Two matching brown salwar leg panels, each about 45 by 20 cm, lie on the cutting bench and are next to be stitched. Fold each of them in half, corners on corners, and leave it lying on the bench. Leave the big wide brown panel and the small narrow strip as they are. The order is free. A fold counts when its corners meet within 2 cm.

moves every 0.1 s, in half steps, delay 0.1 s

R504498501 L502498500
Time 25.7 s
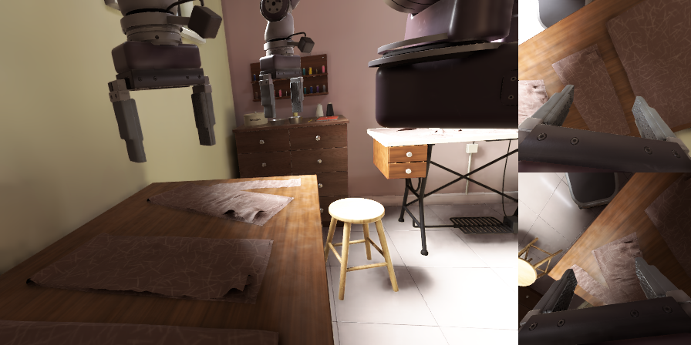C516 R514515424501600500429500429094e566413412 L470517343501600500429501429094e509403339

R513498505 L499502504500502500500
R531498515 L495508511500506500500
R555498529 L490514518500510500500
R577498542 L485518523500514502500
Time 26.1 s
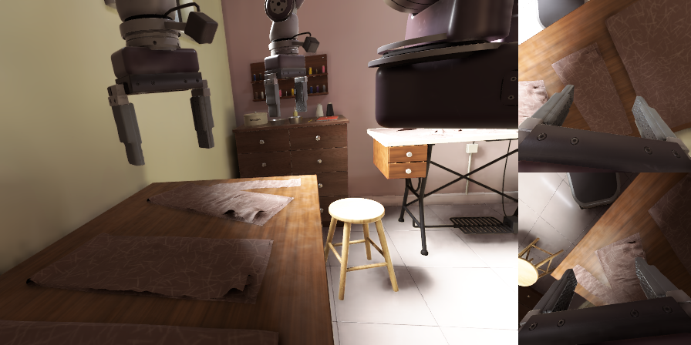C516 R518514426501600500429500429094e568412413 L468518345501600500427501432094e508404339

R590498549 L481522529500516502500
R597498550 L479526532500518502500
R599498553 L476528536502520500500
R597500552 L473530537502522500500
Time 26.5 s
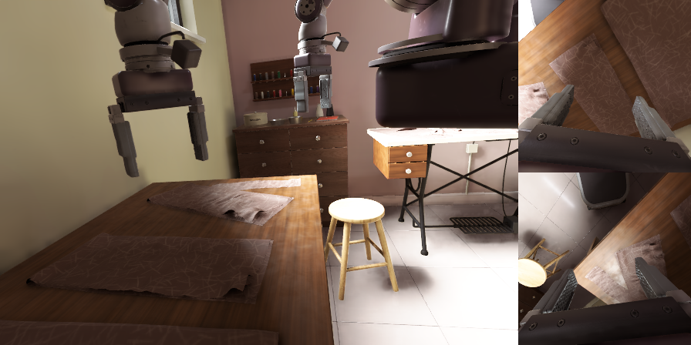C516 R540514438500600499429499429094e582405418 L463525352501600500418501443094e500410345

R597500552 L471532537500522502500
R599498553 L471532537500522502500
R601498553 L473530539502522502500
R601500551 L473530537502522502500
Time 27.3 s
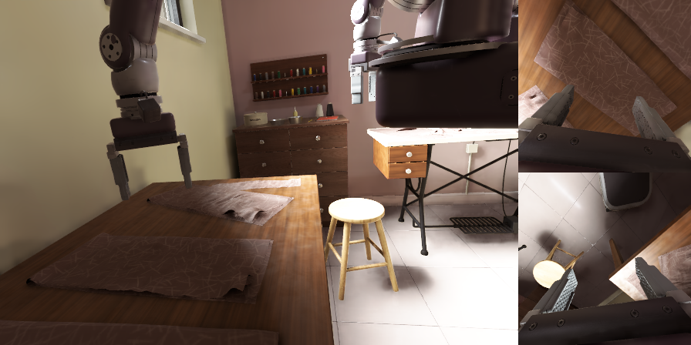C516 R579515460499600499429499429094e600402424 L450538368500600500404500471094e489424354

R581500541 L485518523502514500500
R561500530 L488516518502512500500
R537498518 L492510510
L497502503500502502500
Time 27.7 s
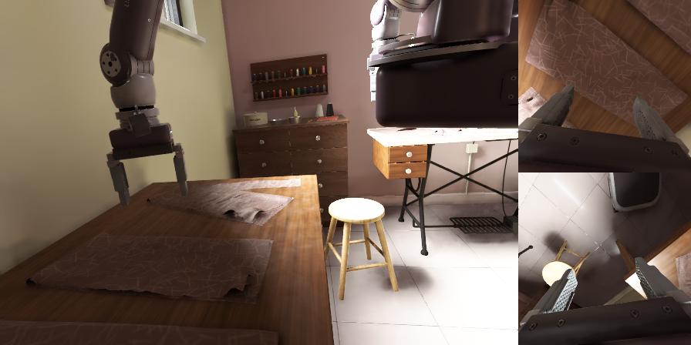C516 R594515468499600499429499429094e606402428 L447543372500600500402500480094e486430358

R506498501
hold
hold
hold
hold
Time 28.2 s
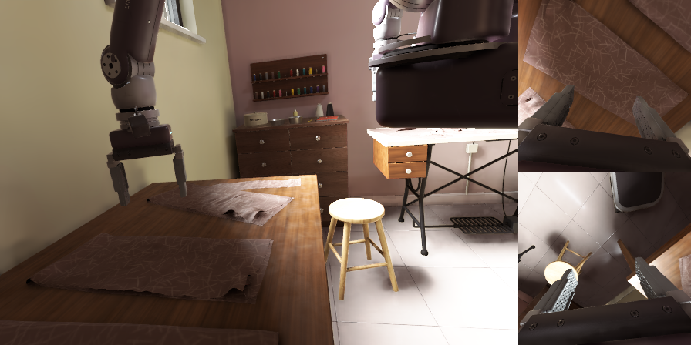C516 R595515468500600499429500429094e607402429 L446543373500600500402500481094e486430358

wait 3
R502508498e500510498 L502508498e498510500
R502524498e500526498 L502524498e498526500
R500538498e498538502 L502538498e498540500
R500548500e496544507 L500546498e496548499
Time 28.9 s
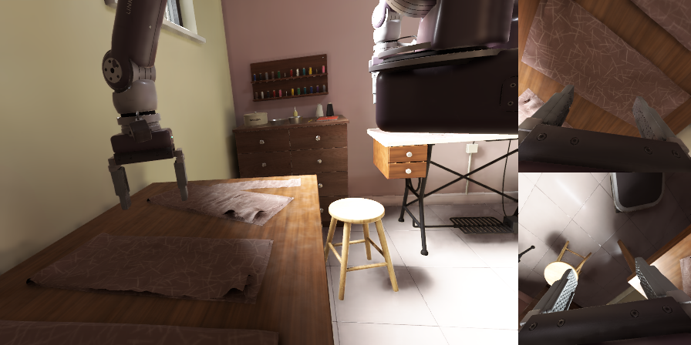C516 R595517468500600499429500429094e607405429 L447546372500600500402500481094e485433358

R502548500e499544506 L500546498e498546500
R502542498e500542500 L502540500e500542500
R502540498e500542498 L502540500e500542500
R502540498e500542500 L502540498e500544500
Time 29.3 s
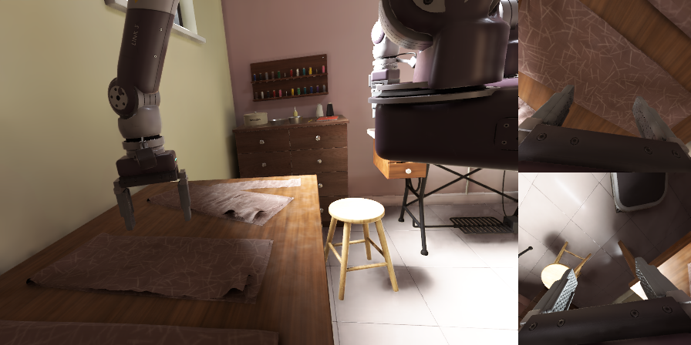C516 R595529468500600499429500429094e607417430 L446557373500600500402500481094e485445358

R502538498e500542498 L502538498e500540498
R502528498e502536490 L500526498e503532497
Re502520492 L500512498e502518498
hold
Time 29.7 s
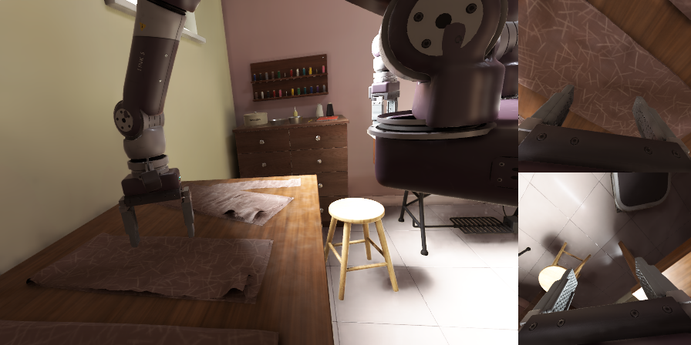C516 R595536468500600499429500429094e607423429 L447564372500600500402500481094e485451358

hold
R500502500 L502500500
hold
hold
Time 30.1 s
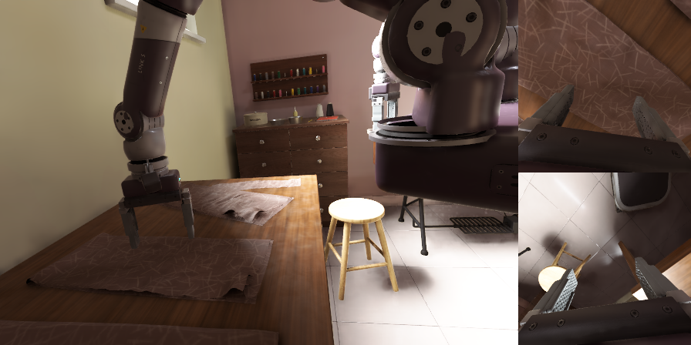C516 R595536468500600499429500429094e607424429 L446564372500600500402500481094e486452358

L502506498
L502514498
L502522498
L502526498
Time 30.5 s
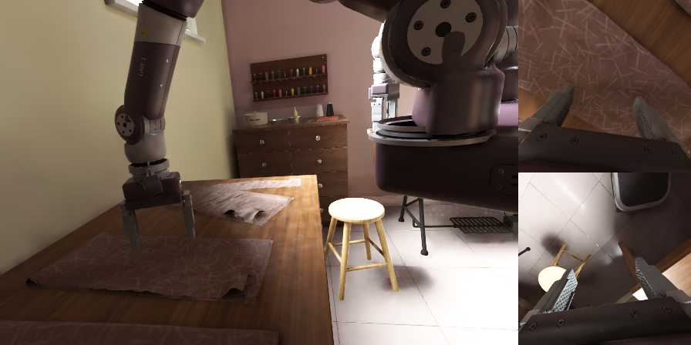C516 R595536468500600499429500429094e607424428 L447567372500600500402500481094e485454358

L500528498
L500526500
L502524498
L502518498
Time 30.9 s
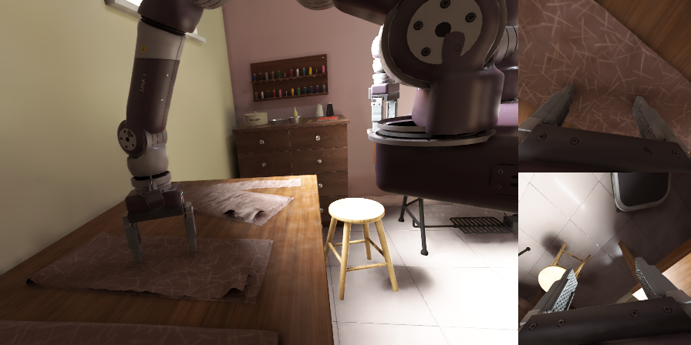C516 R595536468500600499429500429094e607424428 L446572372500600499402500481094e483458359

L502514500
L500510500
hold
hold
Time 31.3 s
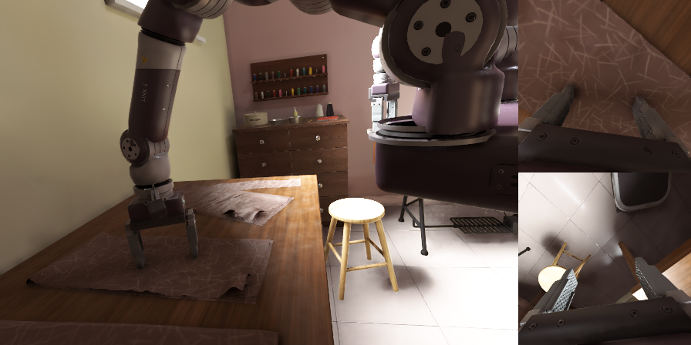C516 R595536468500600499429500429094e607424428 L447576372500600500402500481094e482460359

hold
L515504497502494502500
L530504496502490502500
R502498498 L546504494500484500500
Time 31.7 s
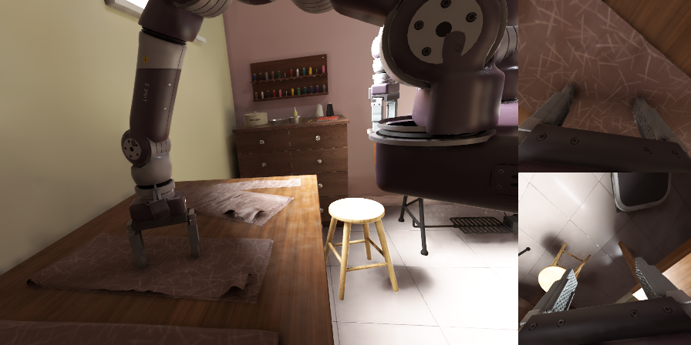C516 R595536468500600499429500429094e607424429 L449576372500600500403500477094e483459359

L555504494500480500500
L559504495500480502500
L557504492500480500500
L551504493500482500500
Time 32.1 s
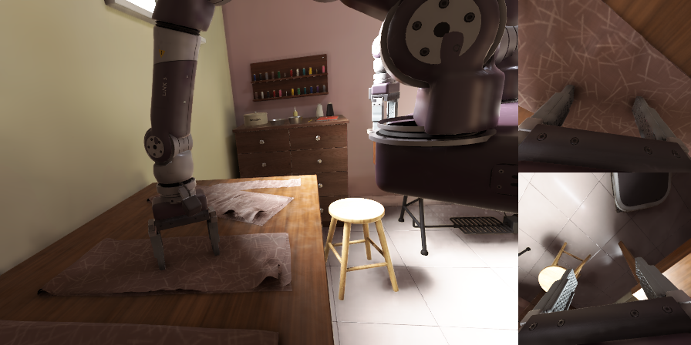C516 R595536468500600499429500429094e607424428 L459576372500600500406500465094e485456360

L538504494500486500500
L523504497
hold
L505504497
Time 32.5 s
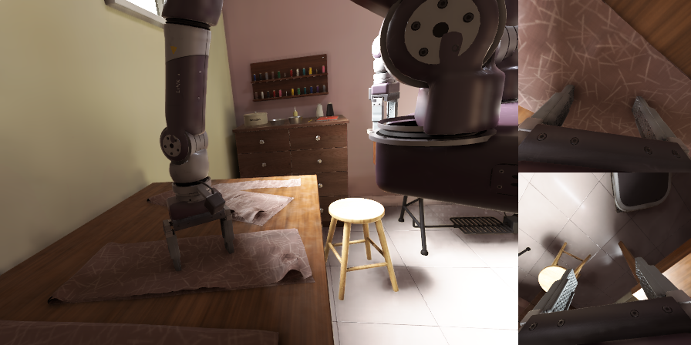C516 R595536468500600499429500429094e607424429 L465576371500600501409500458094e488454361

hold
L503502497
L491490496
L474476496498502502492
L447466499500506502494
L424464500500508500479
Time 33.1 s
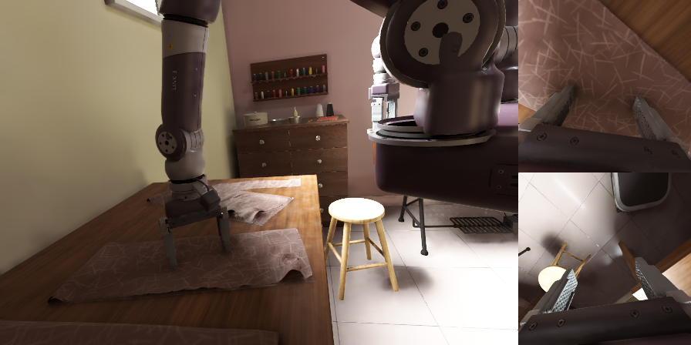C516 R595536468500600499429500429094e607424428 L461572371500600500409500459086e487452359

L410470499502508500500
L402478497506508501481
L400484496513508505500
L400486496521508507500
